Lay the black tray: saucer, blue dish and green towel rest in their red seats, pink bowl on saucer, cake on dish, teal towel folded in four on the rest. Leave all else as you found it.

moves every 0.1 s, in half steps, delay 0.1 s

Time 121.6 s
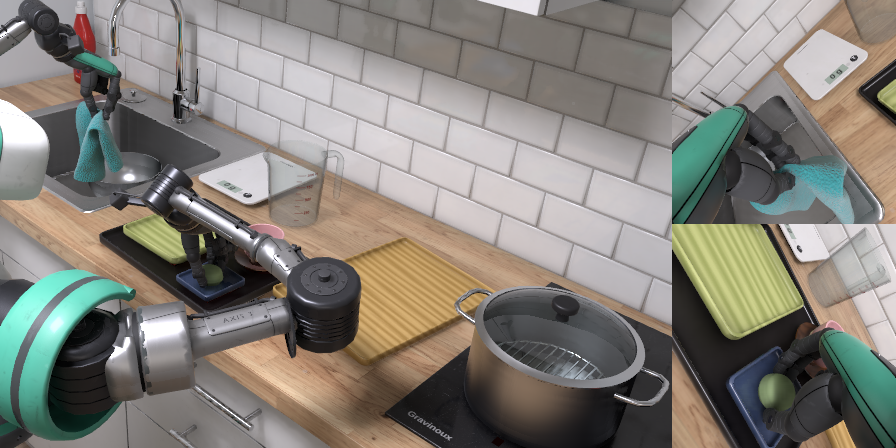C529 R463684539518598494531500595037t515518624i524570625m506569625r490542559l479540554e509643460 L398648618500600499426499433003t509466624i524451625m505446625r490457556l478458551e325638553

Rt500497500i500503500m500503500
Rt500495500i500507500m500507500r500500501l500500501
Rt500493500i500510500m500511500r500499503l500500502
Rt500495500r500498503l500500503
Rt500499500r500498503l500500503
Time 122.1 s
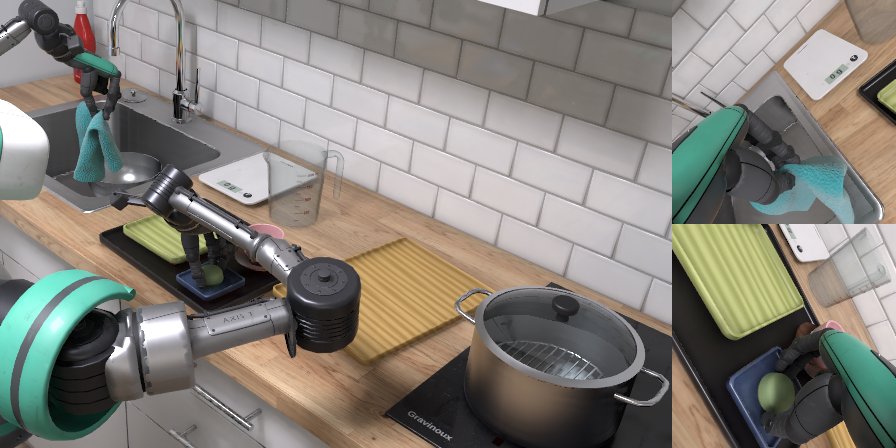C529 R463684539518598494531500595054t515511624i524580625m506580625r490541562l478540556e509643460 L398648618500600499426499433003t509466624i524451625m505446625r490457556l478458551e325638553

Rm500502500r500499503
Rl500500502
hold
Rr500501502
Rl500499501
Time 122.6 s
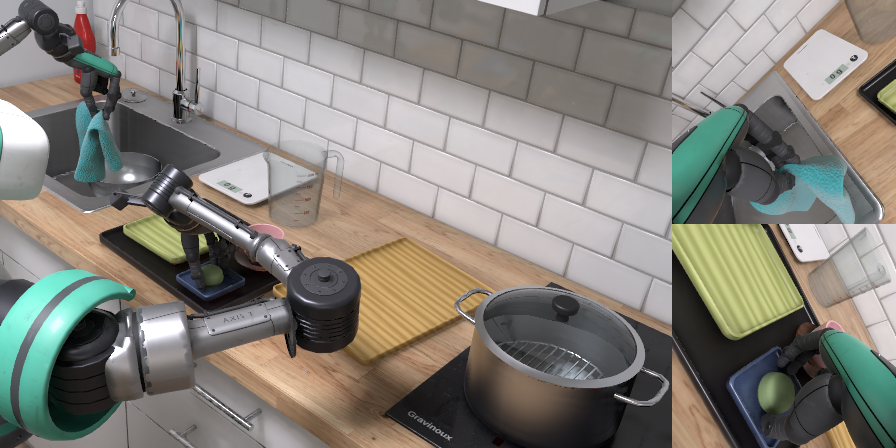C529 R463684539518598494531500595055t515512624i524581625m506582625r490540566l478540559e509643460 L398648618500600499426499433003t509466624i523451625m505446625r490457556l478458551e325638553

hold
Rl501499501
hold
R500488500 L512500497502500499500
R500468500 L534502494502500496500
R503446498503498501500 L560504488505498494500
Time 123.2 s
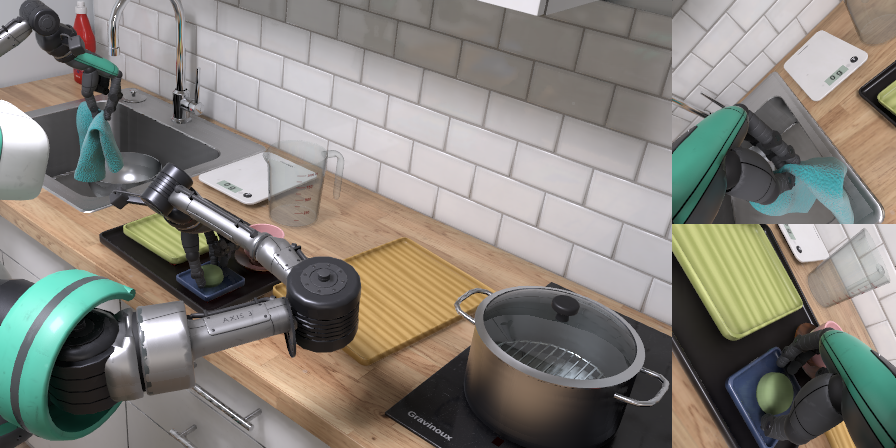C529 R463681539519598494531500595055t515512624i524581625m506582625r490540566l479539560e508642460 L401648617501600500426501433003t509466624i524451625m505446626r490457556l478458551e326639553

R512430492504494502500 L579504485507496493500
R528432481508488504500e516486445 L594504482509496492500
R546444468513480508500e525500408 L600504480510496490500
R557460459518474512500e526518378 L600506480510496490500
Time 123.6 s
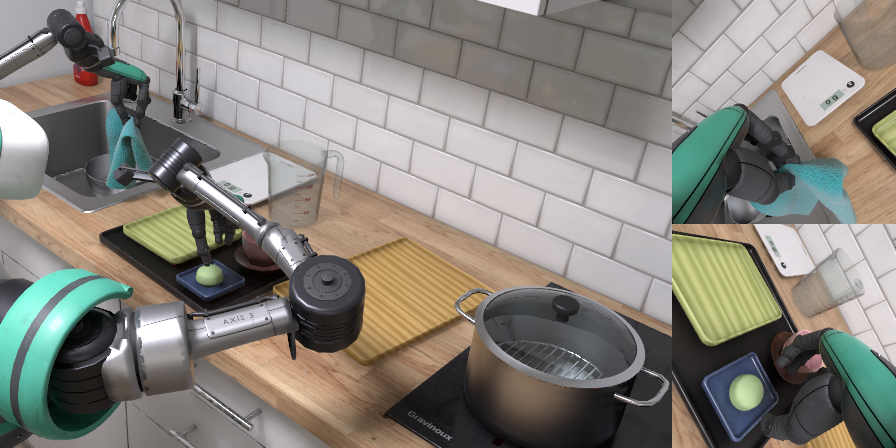C529 R469668535515599503521494598055t515512624i524581625m506582625r490540566l479539560e511640450 L422649614507600507428510431003t509466624i524451625m505446626r490457556l478458551e334639554

R562466456519472514500e517528369 L600508480510496490500
R561466458518472512500e505522376 L599504481510496490500
R558470461515472511500 L599508481510496490500
R550474466514476510500 L599506481510496490500
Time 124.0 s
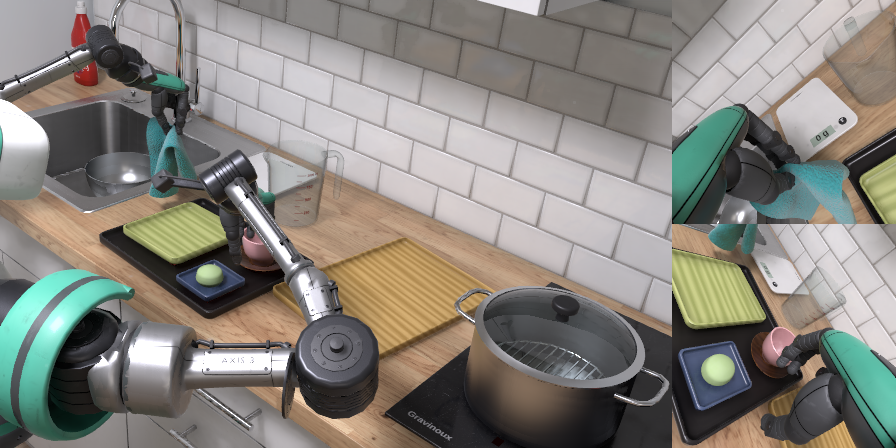C529 R479662528506599515504484599055t515512624i524581625m506582625r490540566l479539560e513645425 L440650611512598513431518430002t509466624i524451625m505446626r490457556l478458551e345639554

R539480476510484508500 L599508481510496490500e562496492
R524488486506490505500 L599506481510496490500e564494488
L595506483509496489500e568496485
L582504485508496490500
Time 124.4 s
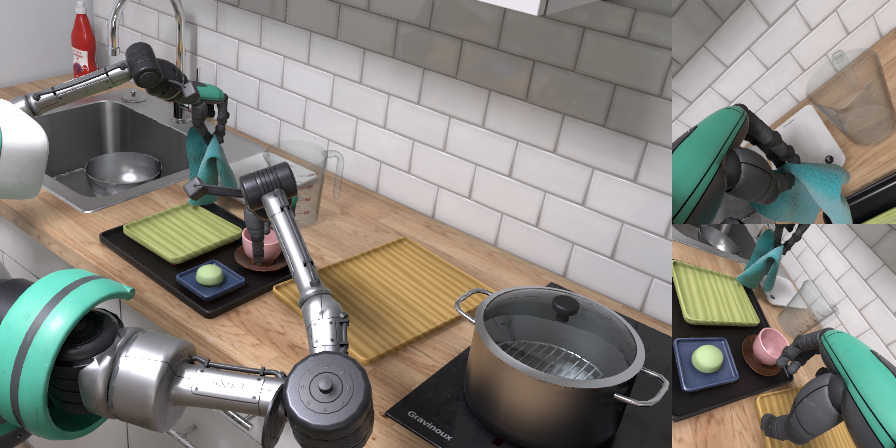C529 R485660524501598521497479598055t515512624i524581625m506582625r490540566l479539560e511646416 L460652607518597519434526430002t509466624i524451625m505446626r490457556l478458551e359638552

L563502489507496493500
L539502493
L517500496
hold
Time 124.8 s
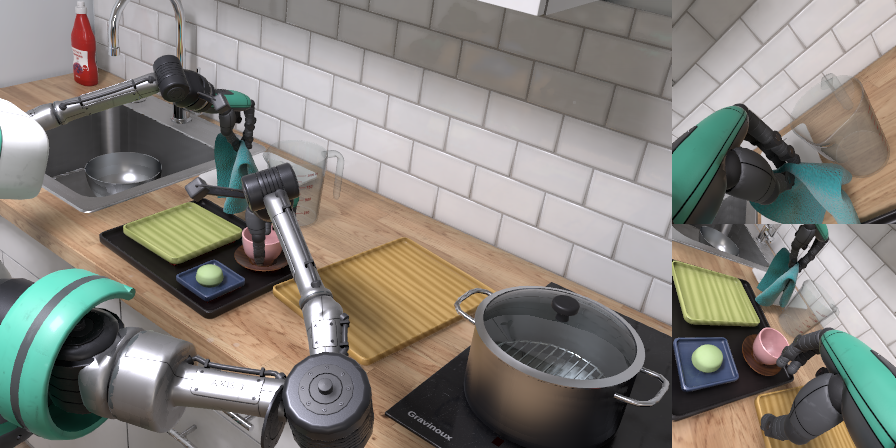C529 R485660524501598521497479598055t515512624i524581625m506582625r490540566l479539560e511646416 L469653605520595522436530429002t509465624i524451625m505446626r490457556l478458551e366638550

L497498499502500499500
hold
hold
hold
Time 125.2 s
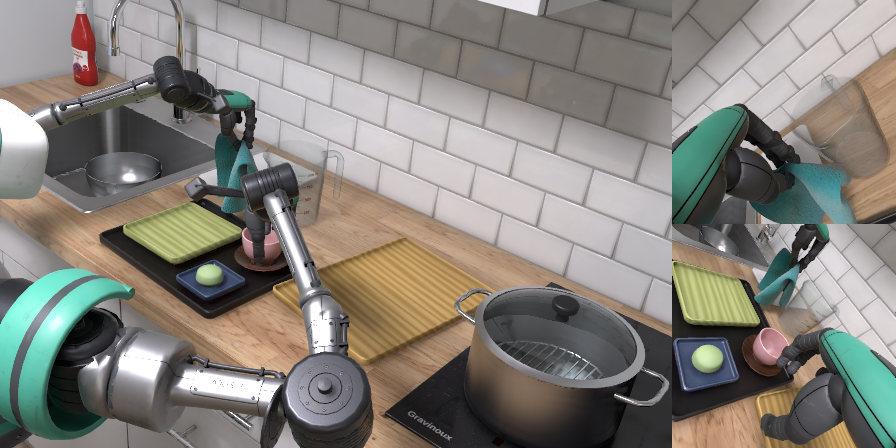C529 R484660525501598521497480598055t515512624i524581625m506582625r490540566l479539560e511646416 L469653605521595523436531430002t509465624i524451625m505446626r490457556l478458551e366638550

hold
hold
L492520491504500495500
L481542479509500492500
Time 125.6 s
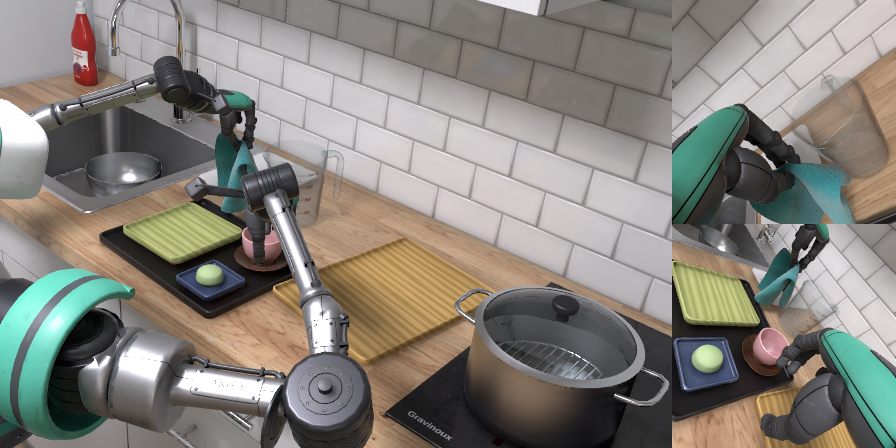C529 R485660524501598521497479598055t515512624i524581625m506582625r490540566l479539560e511646416 L469653605522595524436532430002t509465624i524451625m505446626r490457556l478458551e364639550

L464552462510500490500
L451540446509500492500e417526520
R499498498 L444536436507500493500i497511495e411522515
L443534435505500494500e419522509
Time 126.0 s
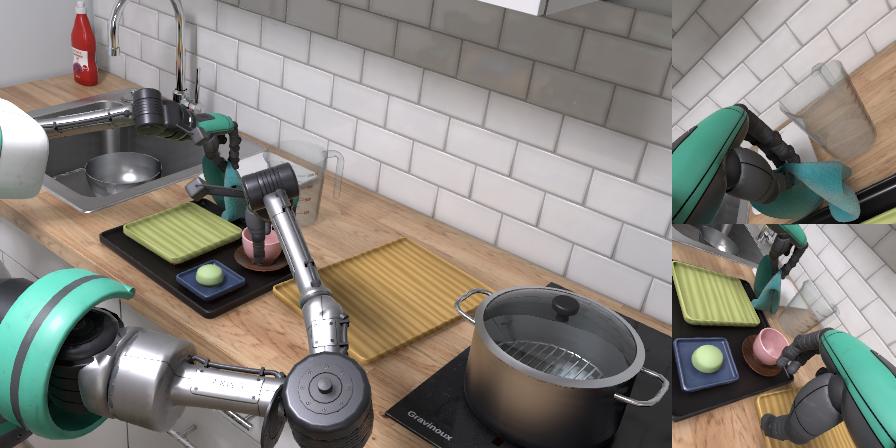C529 R484660525501598521497479598055t515512624i524581625m506582625r490540566l479539560e511646416 L460662596528591530439541432002t509465624i524451625m505446626r490457556l478458551e348646555

L446540438504500495500e430526504
L449544443504500495500e437526500
L452548448505502497500
L455548451
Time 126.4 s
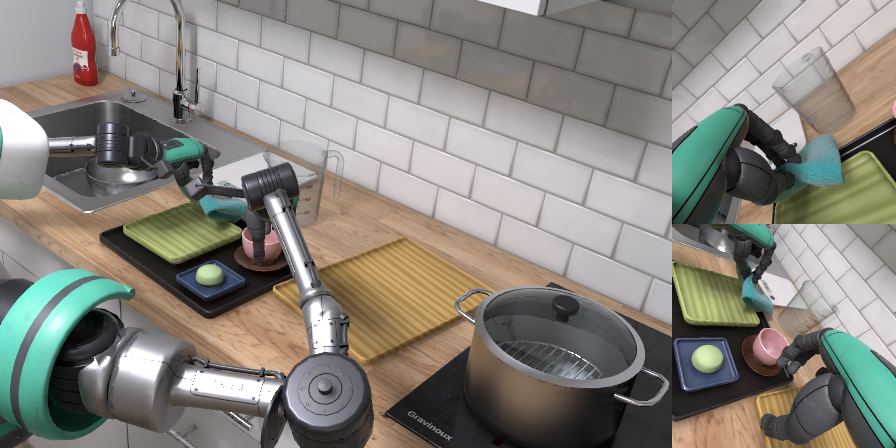C529 R484660524501598521497479598055t515512624i524581625m506582625r490540566l479539560e511646416 L449672583532588535440547435002t509465624i525451625m505446626r490457556l478458551e335651555

L457542454500500500500
L460538455
L463534460
L469528465497500502500
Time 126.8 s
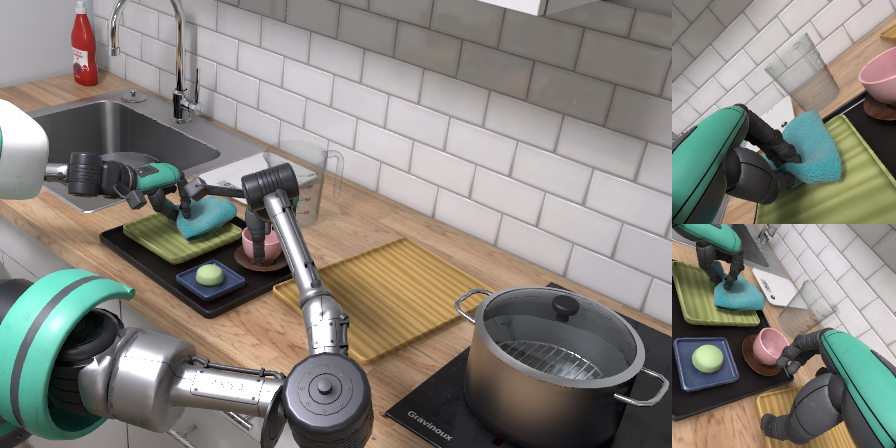C529 R484660524501598521497479598055t515512624i524581625m506582625r490540566l479539560e511646416 L442679575532588534441547435002t509465624i525451625m505446626r490457556l478458551e326656554

L474520472496500505500e478498496
L479516476496500505500i496509496
L487510485t507484495i497503499m501506496r500501502l500501501
Lt506499499i499491501m501494499r500502507l501501503
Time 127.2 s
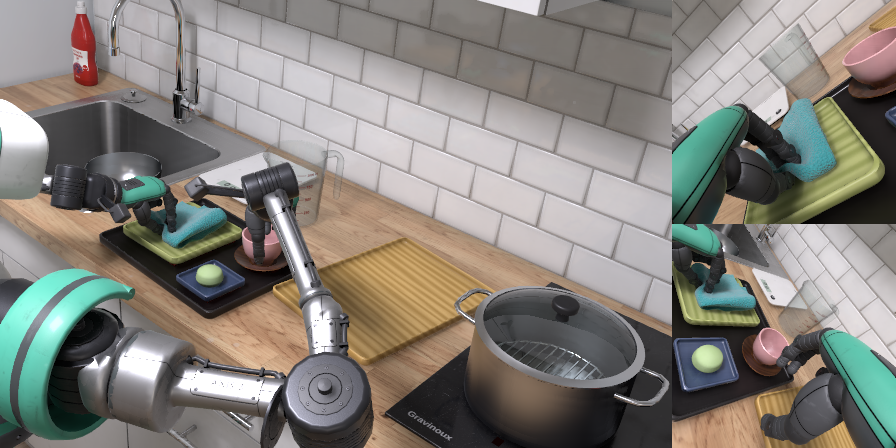C529 R484660524501598521497479598055t515512624i524581625m506582625r490540566l479539560e511646416 L437682571530590533440544434003t509465624i525450625m505445626r490458556l478459551e323656553

L499502498498500501500t506509500i500482500m501486499r500502506l501502507
Lt506511500i500482500m500486499l500501505
Lt504512500i499483498m500488499r500500502
Lt501506500i499488498m500495500r500500502l500500502
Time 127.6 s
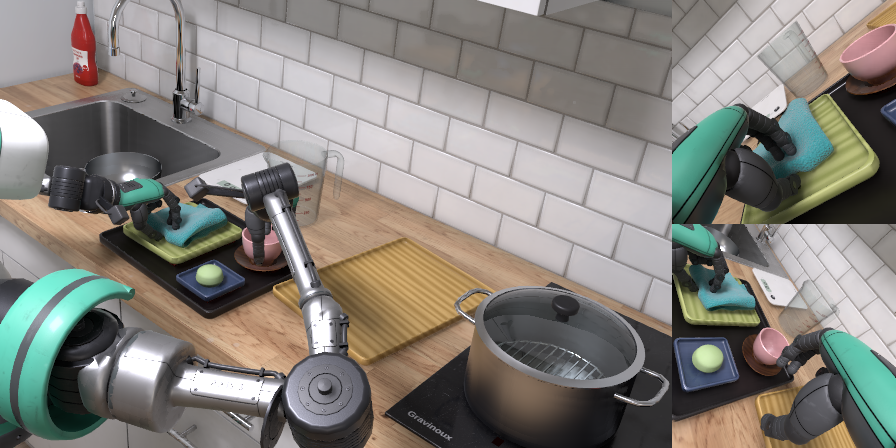C529 R484660524501598521497480598055t515512624i524581625m506582625r490540566l479539560e511646416 L437683570530590532440544433032t516476624i523430625m506429625r490459563l478460557e323656553

Lt500501500i499494498m500500501
Li500501501m500502501r500500502
Li501504501r500500502l500500501
Li501504501
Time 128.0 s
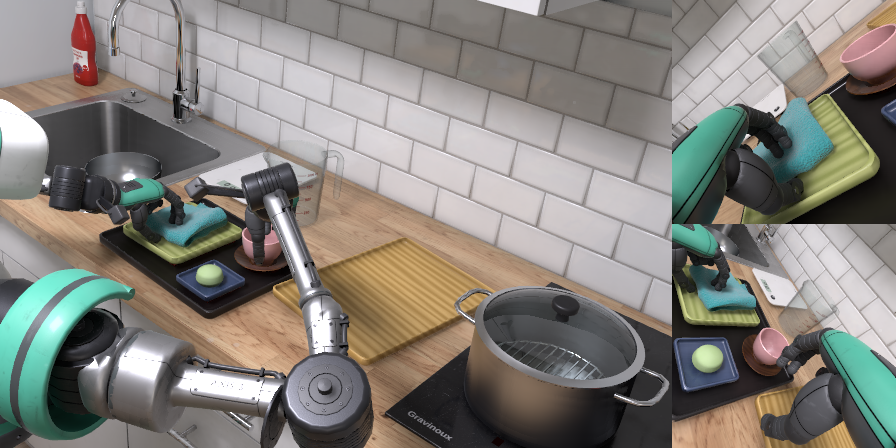C529 R484660524501598521497479598055t515512624i524581625m506582625r490540566l479539560e511646416 L437682570529590532440544433032t516476624i523428625m506430626r490460565l478461559e323656553

hold
Li500499500m500501499
Lt500493499i499502500m500504499r500500499
L500498500498500501500t500495499i499500500m500502499
L501496502495500503500t500505501i500494501m500493501r499500500l501500500
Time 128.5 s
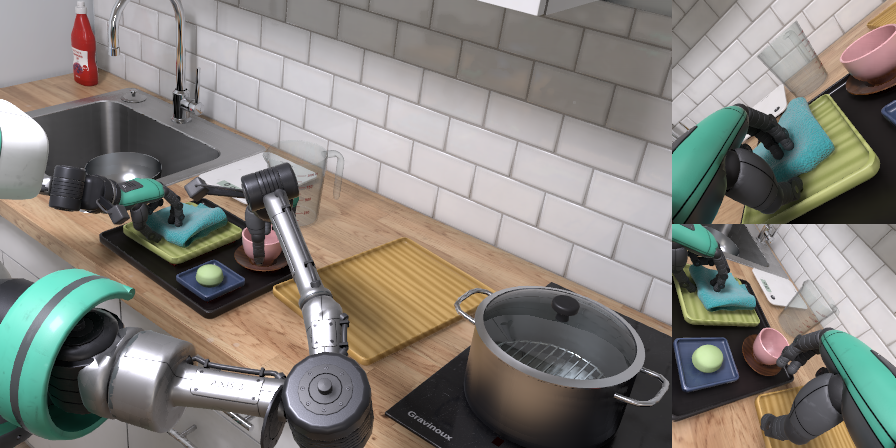C529 R484660524501598521497479598055t515512624i524581625m506582625r490540566l479539560e511646416 L437682570529590531439543433025t516472623i523430625m506433625r490460565l478461559e323656553

L502494503495500506500t499518501i500486501m500483501r500500501
L502494503495500506500t499521500i500484500m500481500
L501496502495500506500t500515500m500487500
L501496502492500506500
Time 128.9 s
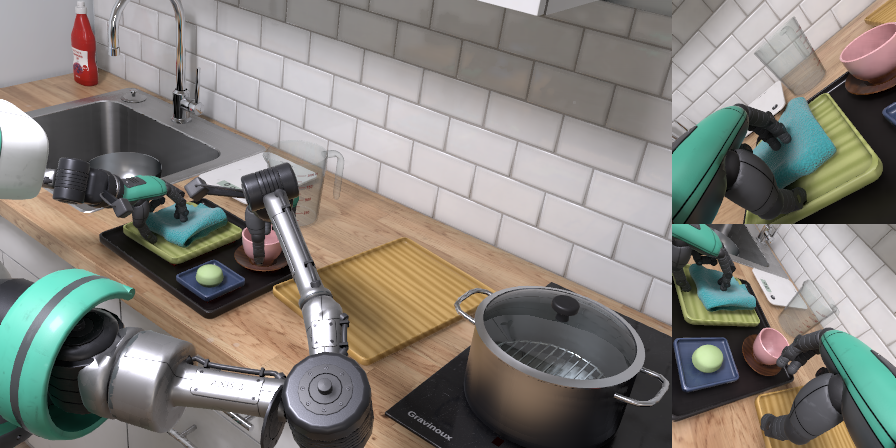C529 R484660524501598521497480598055t515512624i524581625m506582625r490540566l479539560e511646416 L438682571525593528438537431062t515490624i523414625m506414625r490460566l479461559e325654554

L501496502492500506500t501505500
L501494502493500507500t500504500
L503494501495500506500
L503494501495500506500
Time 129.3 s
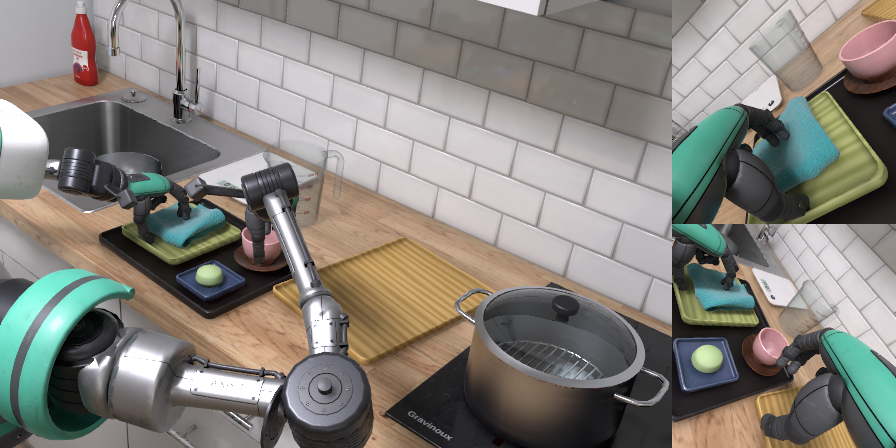C529 R484660524501598521497480598055t515512624i524581625m506582625r490540566l479539560e511646416 L438681571521595523436532430066t515494624i523413625m506413626r490460566l479461559e327653554

L501494502493500505500t500500499
L501490502492500506500t500499500
L501484502493500507500
L500472500493500507500
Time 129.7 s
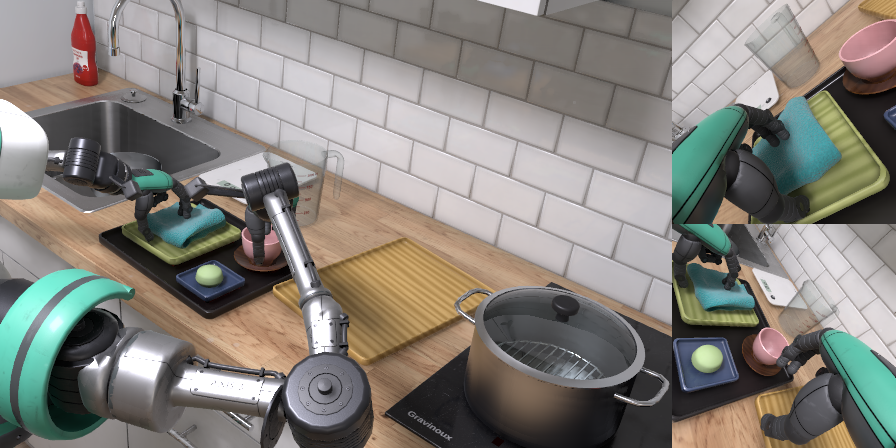C529 R484660524501598521497480598055t515512624i524581625m506582625r490540566l479539560e511646416 L438679571517597518435525428066t515494624i523413625m506413626r490460566l479461559e329651554

L497460499493500507500
L497448499491500508500e513466501
L488442508491506508500
L471442522491518508500
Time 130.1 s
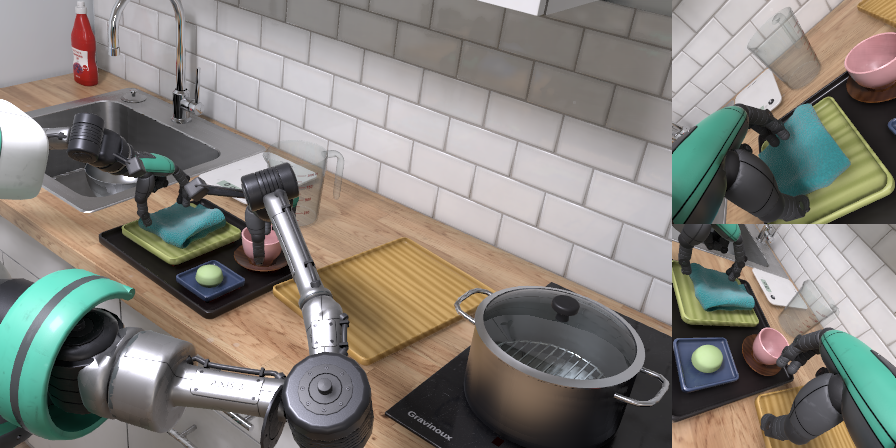C529 R485660524501598521497479598055t515512624i524581625m506582625r490540566l479539560e511646416 L436668572512599512432516429066t515494624i523413625m506413626r490460566l479461559e331645555

L452448535493530507500
L440452543496536505500
L439458546496538505500
L441462545496538505500
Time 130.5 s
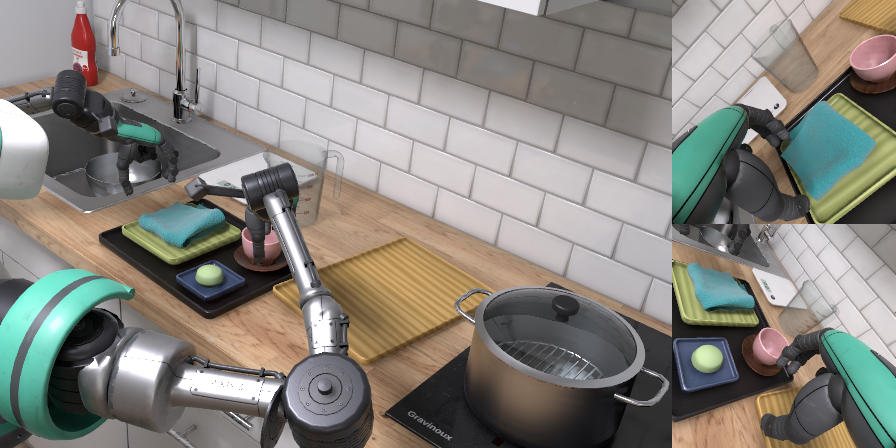C529 R484660524501598521497479598055t515512624i524581625m506582625r490540566l479539560e511646416 L426660579510599506417512445066t515494624i523413625m506413626r490460566l479461559e322644553

L451468538498534504500
L463476530498524504500
L476484519499514503500
L488492508498506501500
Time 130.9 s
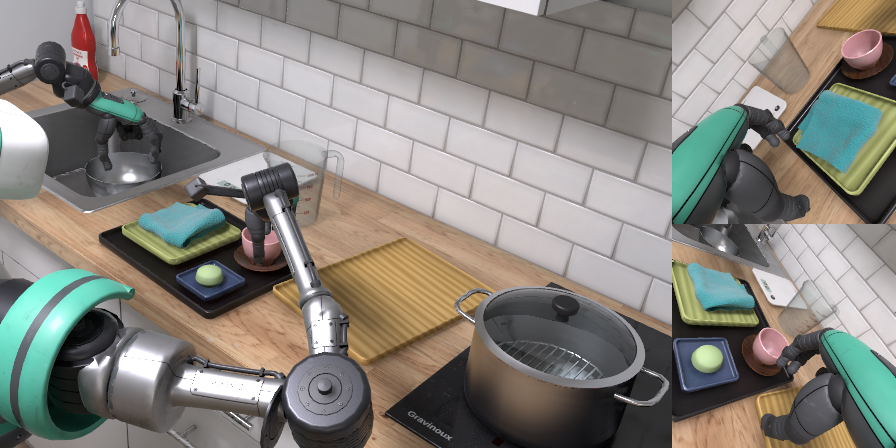C529 R484660524501598521497479598055t515512624i524581625m506582625r490540566l479539560e511646416 L418655585508600503409509461066t515494624i523413625m506413626r490460566l479461559e319645552

L497498502500502500500
L500500500
hold
R498500501500498500500t500503500i500497500m500497500
R494502509500492500500t500505500i500495500m500495500
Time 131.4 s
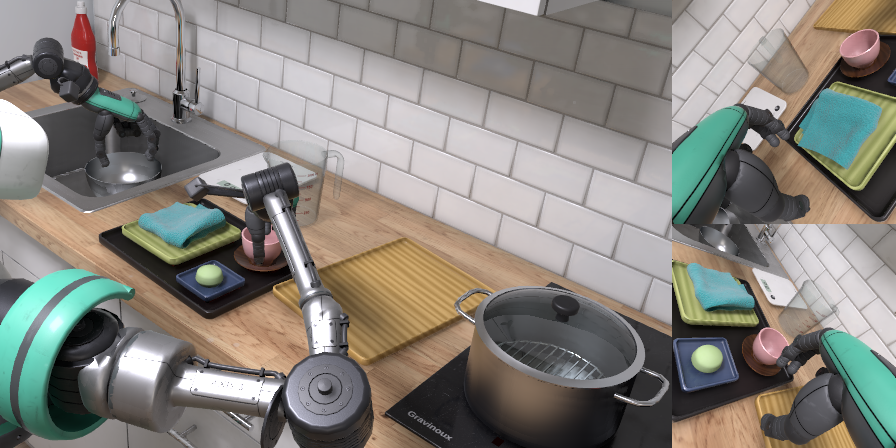C529 R484660525501598521496479598054t515512624i524581625m506581625r490540566l479539560e511646416 L418655585508600503408509461066t515494624i523413625m506413626r490460566l479461559e318645552

R489504520499486498500m500495500
R485504527497482499500t500505500i500495500m500495500
R483506531496478498500t500504500i500495500m500495500
R481506532496478498500t500504500i500495500m500495500
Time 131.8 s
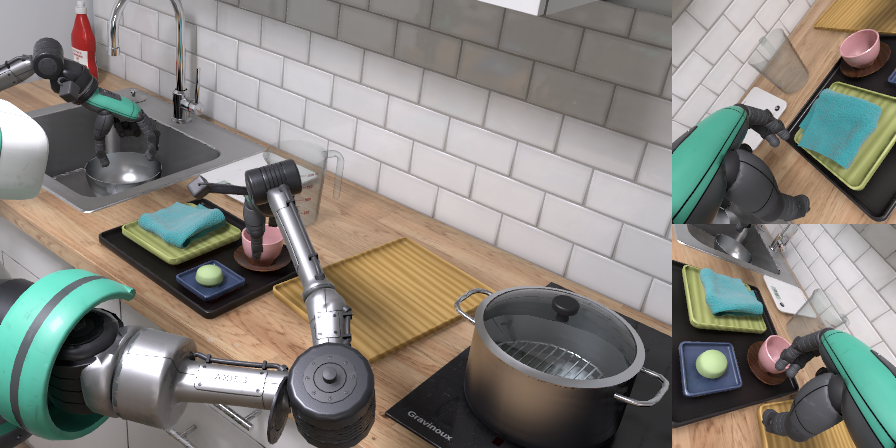C529 R482661529499598519485481597042t515518625i524575625m506575625r490540566l479539560e512646422 L418655585508600503408509461066t515494624i523413625m506413626r490460566l479461559e318645552

R481506532497478499500t500504500i500495500m500495500
R483504531497478499500t500504500i500495500m500495500
R483504531499478498500t500505500i500495500m500495500
R483506531499478498500t500505500i500495500m500495500
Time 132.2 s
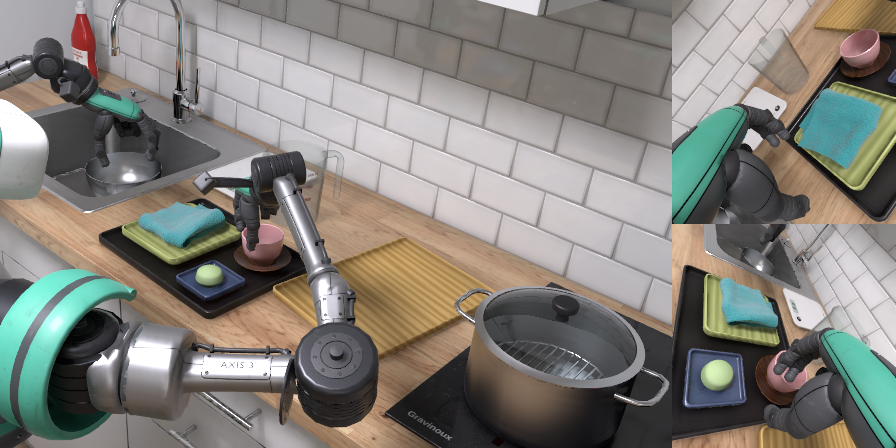C529 R478662537497599516468484593030t515523625i524568625m506568625r490540566l479539560e513646431 L418655585508600503408509461066t515494624i523413625m506413626r490460566l479461559e318645552

R483506531497478499500t500505500i500495500m500495500
R483506531496478498500t500505500i500495500m500495500
R481504532496478498500t500505500i500495500m500495500e497494546
R481504532497478499500t500505500i500494500m500495500e496496544
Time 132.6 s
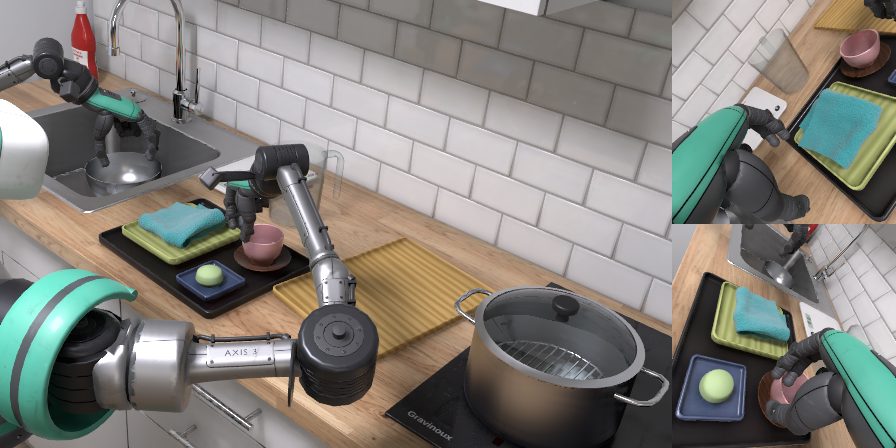C529 R474663543496599513453487587018t515529625i524562626m506562625r490540566l479539560e513645441 L418655585508600503408509461066t515494624i523413625m506413626r490460566l479461559e318645552

R481504532499478498500t500505500i500494500m500495500e494496545 Le496496498
R483506531499478498500t500505500i500494500m500495500
R483506531497478499500t500505500i500494500m500495500
R483506531497478499500t500505500i500494500m500495500
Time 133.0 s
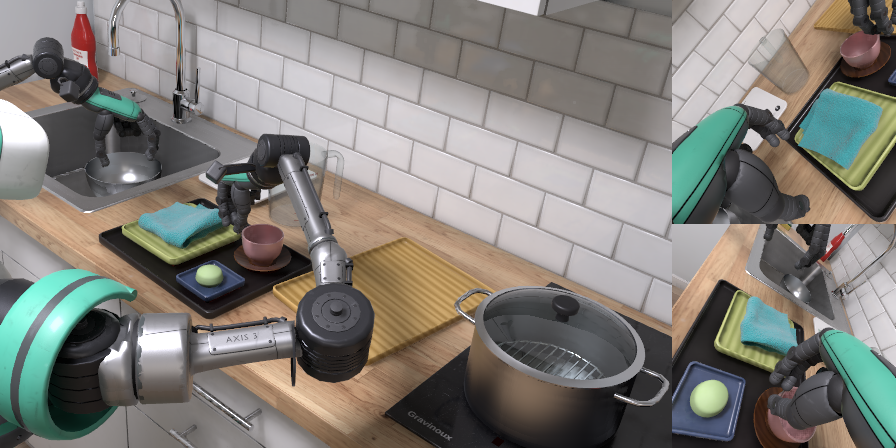C529 R470665550495599510440489579006t515535625i524555626m506556625r490540566l479539560e512645450 L418655585508600503408509461066t515494624i523413625m506413626r490460566l479461559e318644552

R481506532496478498500t500505500i500495500m500495500
R481512532498480497500t500506500m500495500
R480522531499482498500t500506500
R483532524499486498500t500503499i499498499m500498499
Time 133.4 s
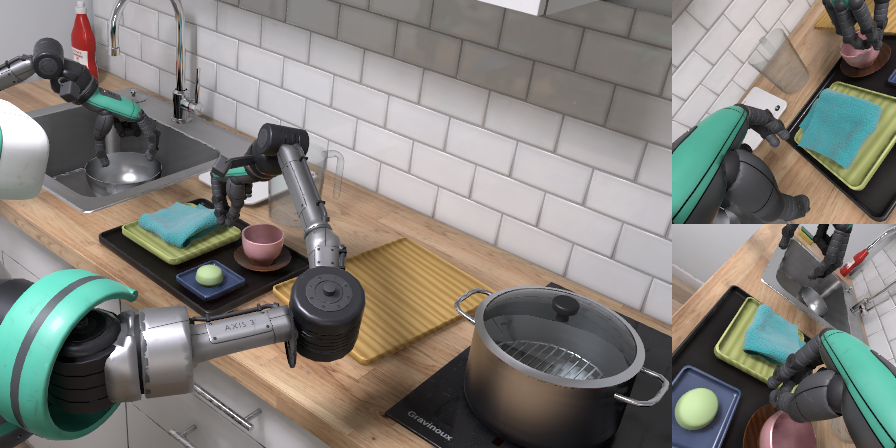C529 R467667555495600508430491571000t515540625i524551626m506551626r490540566l479539560e509646460 L418655586508600503408509461066t515494624i523413625m506413626r490460566l479461559e318644552

R487538516499492498500t500507497i499496498m500497498r500500499l500500499
R491538511500496500500t501510496i498495498m500495497r500500497l500500498
R493536507t501506498i499497499m500497499l501500497
R497522502t500504499i499498499m500498499r500500497
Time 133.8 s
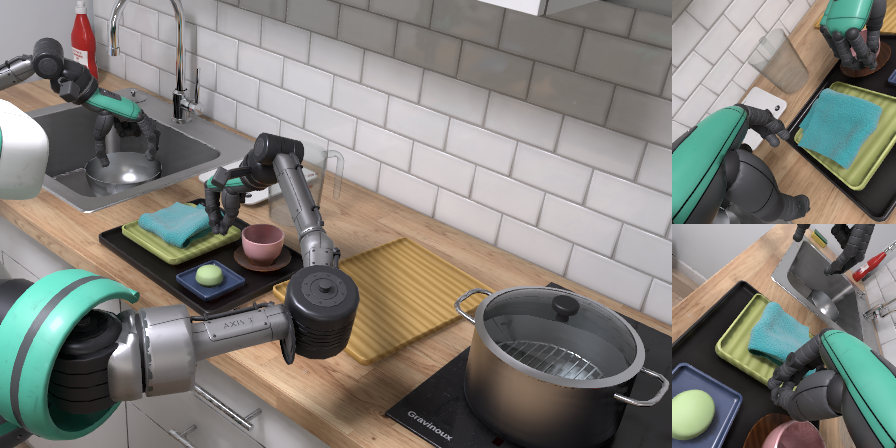C529 R465675558495600507427492568000t515542624i524550625m507550625r490540564l479539558e508649463 L418655585508600503408509461066t515494624i523413625m506413626r490460566l479461559e318644552

Rr500500497l500500497
hold
Rr500501498l500501499
Rl500501499
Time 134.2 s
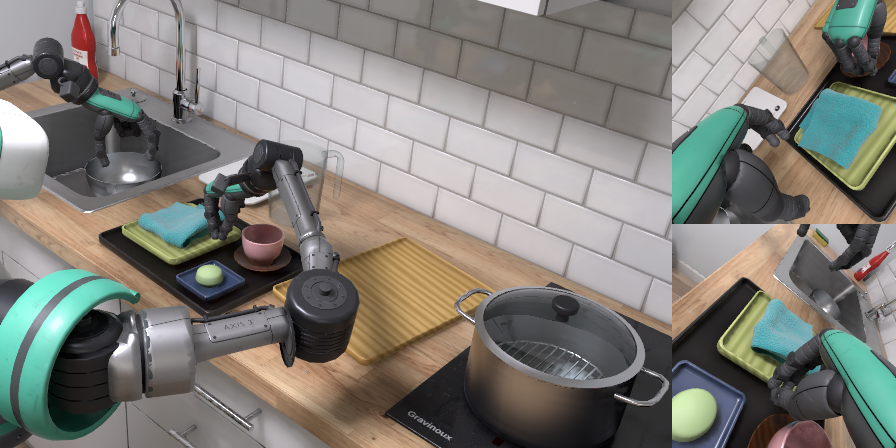C529 R465676558495600507427492568000t515541624i524550625m507550625r490541561l479540555e508650463 L418655585508600503408509461066t515494624i523413625m506413626r490460566l479461559e318644552

hold
R500502500
R497514499
R494530499e502504496
R494540499
R494540499
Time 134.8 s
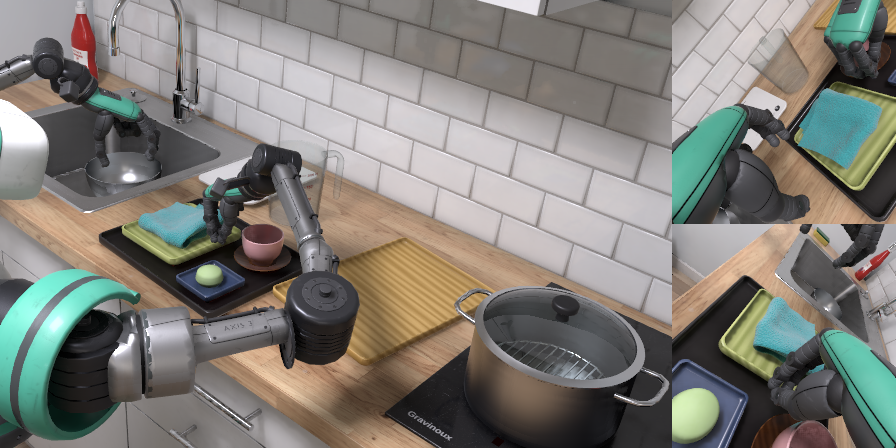C529 R464680558495600507427492568000t515542624i524550625m507550625r490541561l479540554e508651462 L418655585508600503408509461066t515494624i523413625m506413626r490460566l479461559e318644552

R496532501
R494524502
R492512506
R490512507
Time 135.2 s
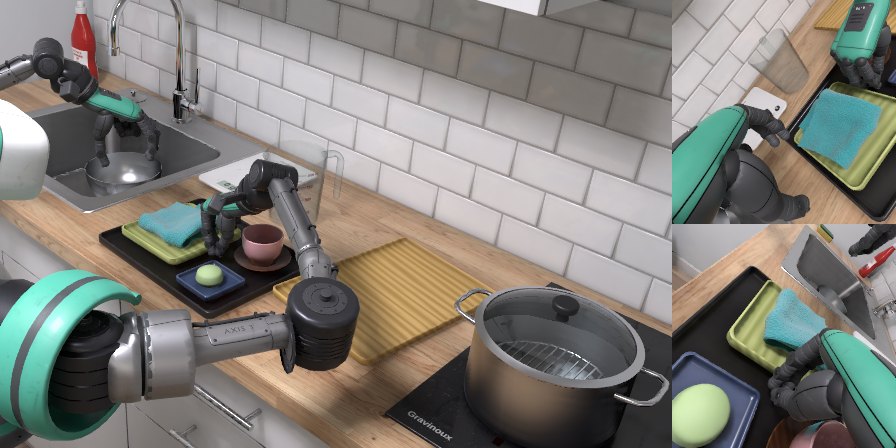C529 R463685559495600508427491568000t515541624i524550625m506549624r490541561l479540554e508653462 L418655585508600503408509461066t515494624i523413625m506413626r490460566l479461559e318644552

R491508508
R495506506
R493506505t500504499m500501501
R493506505
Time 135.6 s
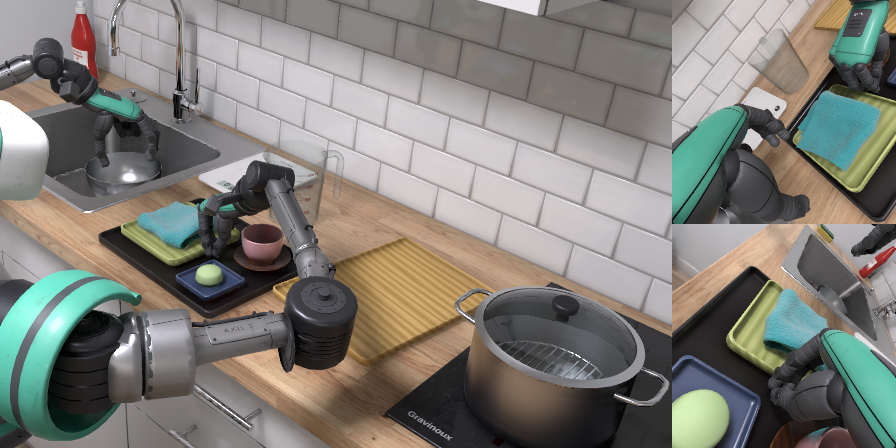C529 R462686560495600507427491568000t515541624i524550625m506548624r490541561l479540554e508653463 L418655585508600503408509461066t515494624i523413625m506413626r490460566l479461559e318644552

R493506507m499501501
R495506506t501504498
R496506505
hold
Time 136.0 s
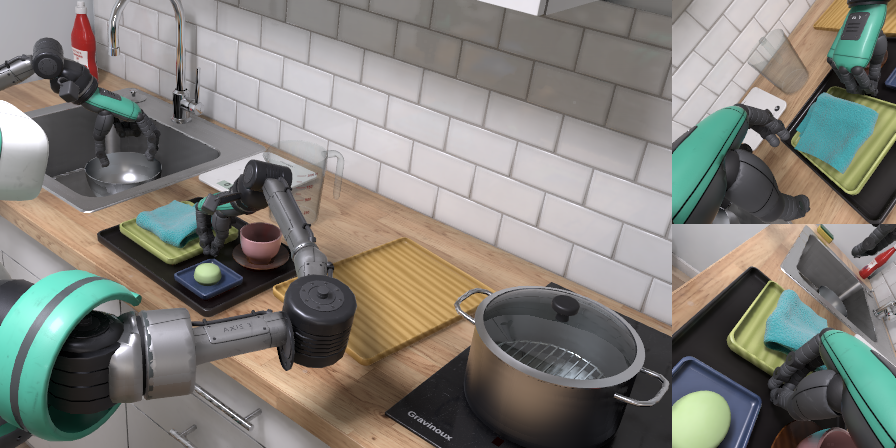C529 R461685561495600507427491568000t515541624i524550625m505548624r490541561l479540554e507653464 L418655585508600503408509461066t515494624i523413625m506413626r490460566l479461559e318644552

hold
hold
R499496503
R501484504
R501468504
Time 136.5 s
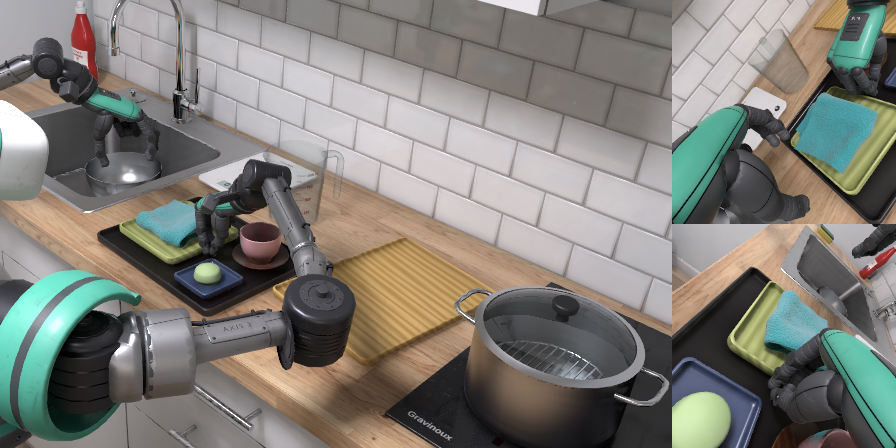C529 R461685561495600507427492568000t515541624i524550625m505549625r490541561l479540554e507652465 L418655585508600503408509461066t515494624i523413625m506413626r490460566l479461559e318644552

R502452499
R504440495
R508436490500502500500e501470497
R513438479501508502500t500498500i500505501m501506500r500500501l500500501e508470480
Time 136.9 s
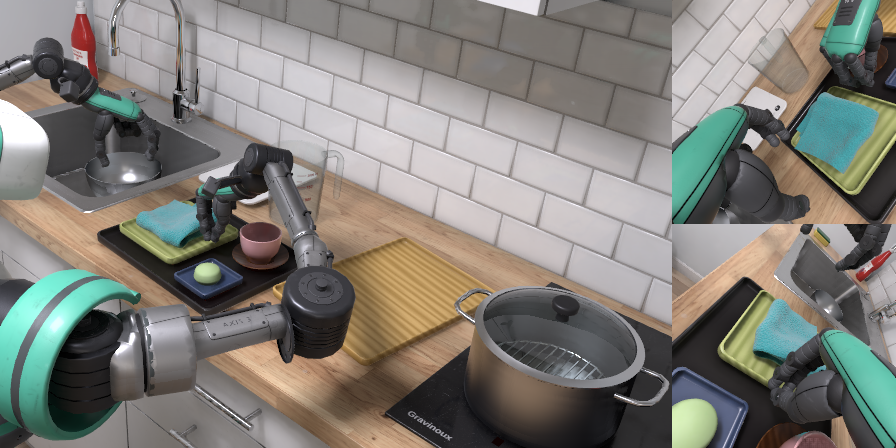C529 R461675561495600507427492568000t515541624i524550625m505549625r490541561l479540554e507648466 L418655585508600503408509461066t515494624i523413625m506413626r490460566l479461559e318644552

R519446468501514502500t500486501i501513502m501517501r500499503l500500503
R524456454502520503500t500479501i501521501m501521501r500499505
R527466448504524502500i500519500m500519501l500500503
R529472444504526502500t500489500i499513499m500511500
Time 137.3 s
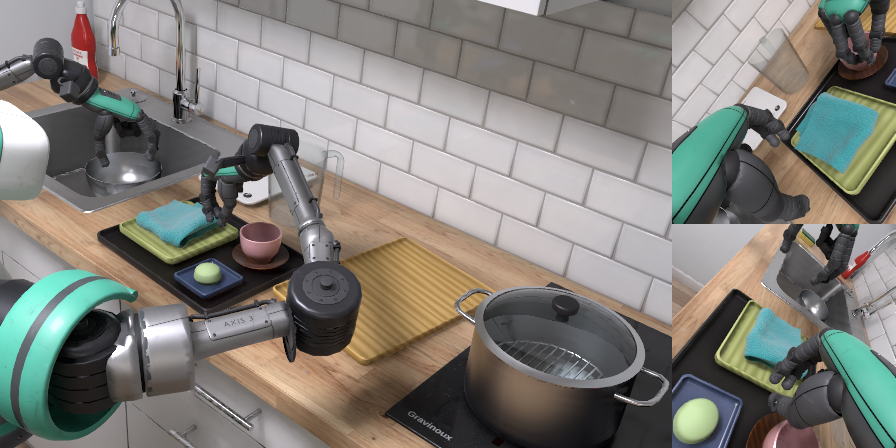C529 R466665552495599510437489577030t515524625i524568626m506569626r491540565l478540557e510645455 L418655586508600503408509461066t515494624i523413625m506413626r490460566l479461559e318644552

R529472444504526502500
R530472445502526503500l500499501
R529474444502526503500i500501500
R529474444502526503500l501499501
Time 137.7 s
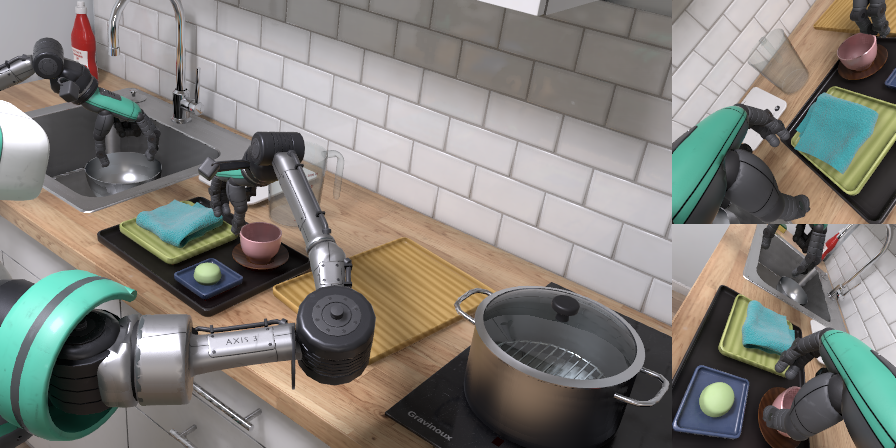C529 R471660543495599513451486586040t515520625i523574626m506574626r490540566l478540559e513645441 L418655585508600503408509461066t515494624i523413625m506413626r490460566l479461559e318644552

R529474446504526502500
R523478455503522501500
R516486467501516502500
R508492483
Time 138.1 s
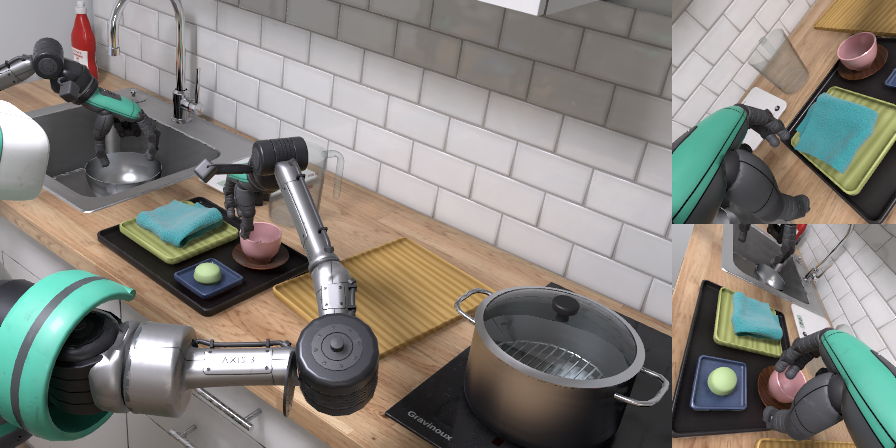C529 R476655533496598517466483593040t515519625i523574626m506574626r490540566l479539559e513645429 L418655585508600503408509461066t515494624i523413625m506413626r490460566l479461559e318644552

hold
hold
R500500500
hold
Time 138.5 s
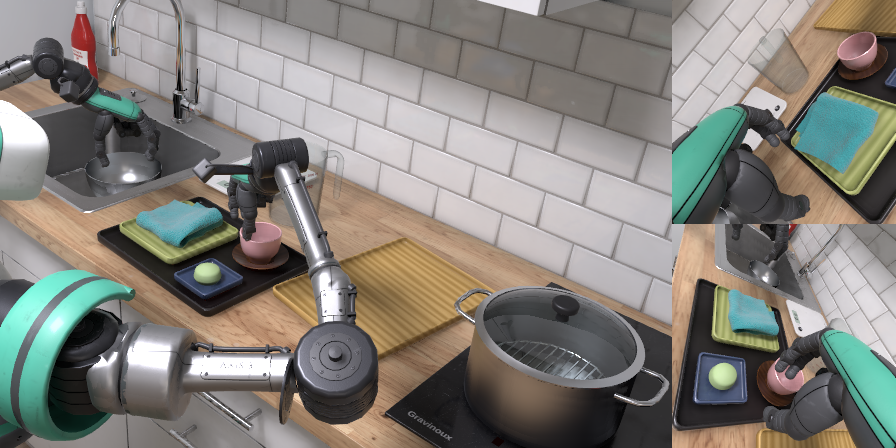C529 R477655531496598517468483593040t515519625i523574626m506574626r490540566l479539559e513645428 L418655585508600503408509461066t515494624i523413625m506413626r490460566l479461559e318644552

hold
hold
R502500499
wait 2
R499498498
hold
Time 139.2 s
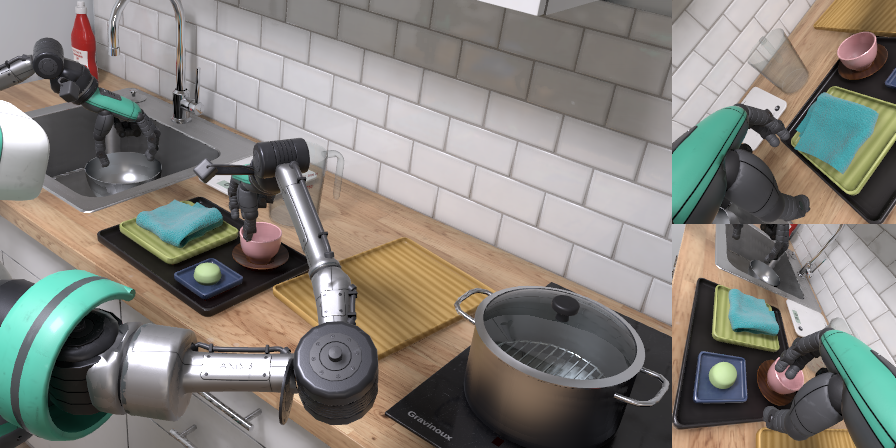C529 R477655531496599517468483593040t515519625i523574626m506574626r490540566l479539559e513645428 L418655585508600503408509461066t515494624i523413625m506413626r490460566l479461559e318644552

hold
hold
hold
hold
